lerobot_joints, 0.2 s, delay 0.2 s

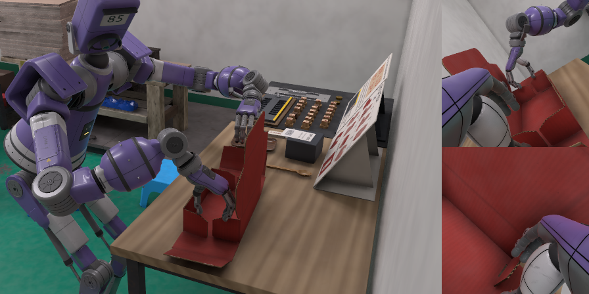R joints 79 47 -41 108 51 -79 27, 566 -192 84, -1 0 -100, 96 28 -1, 52, tips 14 14 124, 21 81 125, 4 80 124, -12 83 122. L joints 87 54 -49 94 120 -63 -56, 527 132 149, 7 -42 -91, -15 89 -42, 50, tips 15 -15 125, 21 -80 125, 4 -80 125, -13 -80 122. Torso joints 375. Base. Camera 940 -1153 764, -31 85 -43, 93 36 4
{"right_j1.pos": 78.9, "right_j2.pos": 47.0, "right_j3.pos": -41.3, "right_j4.pos": 108.0, "right_j5.pos": 50.8, "right_j6.pos": -79.3, "right_j7.pos": 27.0, "right_grip.pos": 54, "right_thumb_x.pos": 14.2, "right_thumb_y.pos": 14.2, "right_thumb_z.pos": 123.9, "right_index_x.pos": 21.2, "right_index_y.pos": 81.2, "right_index_z.pos": 125.1, "right_middle_x.pos": 4.2, "right_middle_y.pos": 80.3, "right_middle_z.pos": 124.0, "right_ring_x.pos": -12.2, "right_ring_y.pos": 82.8, "right_ring_z.pos": 122.0, "left_j1.pos": 87.2, "left_j2.pos": 53.5, "left_j3.pos": -49.0, "left_j4.pos": 93.7, "left_j5.pos": 119.9, "left_j6.pos": -63.4, "left_j7.pos": -55.8, "left_grip.pos": 52, "left_thumb_x.pos": 14.9, "left_thumb_y.pos": -15.4, "left_thumb_z.pos": 124.5, "left_index_x.pos": 20.8, "left_index_y.pos": -80.0, "left_index_z.pos": 125.5, "left_middle_x.pos": 4.0, "left_middle_y.pos": -80.5, "left_middle_z.pos": 125.1, "left_ring_x.pos": -13.0, "left_ring_y.pos": -80.4, "left_ring_z.pos": 121.6, "t1.pos": 375.1, "forward.pos": 0.0, "left.pos": 0.0, "turn_left.pos": 0.0}

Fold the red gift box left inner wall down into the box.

{"right_j1.pos": 78.7, "right_j2.pos": 46.9, "right_j3.pos": -41.5, "right_j4.pos": 107.8, "right_j5.pos": 50.8, "right_j6.pos": -79.2, "right_j7.pos": 26.9, "right_grip.pos": 56, "right_thumb_x.pos": 15.0, "right_thumb_y.pos": 13.0, "right_thumb_z.pos": 124.1, "right_index_x.pos": 21.1, "right_index_y.pos": 81.3, "right_index_z.pos": 125.1, "right_middle_x.pos": 4.2, "right_middle_y.pos": 81.9, "right_middle_z.pos": 124.8, "right_ring_x.pos": -12.3, "right_ring_y.pos": 82.6, "right_ring_z.pos": 122.0, "left_j1.pos": 83.6, "left_j2.pos": 57.5, "left_j3.pos": -45.5, "left_j4.pos": 93.4, "left_j5.pos": 124.6, "left_j6.pos": -65.5, "left_j7.pos": -60.3, "left_grip.pos": 54, "left_thumb_x.pos": 14.9, "left_thumb_y.pos": -13.9, "left_thumb_z.pos": 124.5, "left_index_x.pos": 20.8, "left_index_y.pos": -80.1, "left_index_z.pos": 125.0, "left_middle_x.pos": 4.1, "left_middle_y.pos": -79.9, "left_middle_z.pos": 125.1, "left_ring_x.pos": -13.0, "left_ring_y.pos": -80.6, "left_ring_z.pos": 121.7, "t1.pos": 375.0, "forward.pos": 0.0, "left.pos": 0.0, "turn_left.pos": 0.0}
